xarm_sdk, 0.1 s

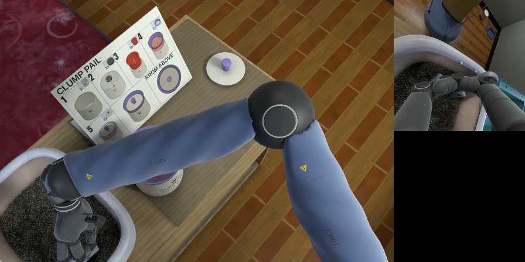R 697 137 162, -45 31 -84, -42 75 51, 0, tips 0 -4 166, 15 -26 119, -15 32 178. Base. Camera 444 -28 1173, 30 -26 -92, -65 -76 0
arm.set_servo_cartesian([697.1, 136.8, 161.7, 148.8, -12.1, -143.3])
arm.set_gripper_position(0)
arm.move_thumb(0.0, -3.8, 166.1)
arm.move_index(15.2, -25.5, 119.4)
arm.move_middle(-15.2, 31.8, 178.2)
base.move(0.0, 0.0, 0.0)

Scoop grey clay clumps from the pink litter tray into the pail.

arm.set_servo_cartesian([711.6, 139.5, 146.0, 153.7, -2.7, -144.4])
arm.move_thumb(0.0, 2.8, 162.0)
arm.move_index(15.2, -22.9, 122.3)
arm.move_middle(-15.2, 14.2, 172.9)
base.move(0.0, -0.1, 0.0)
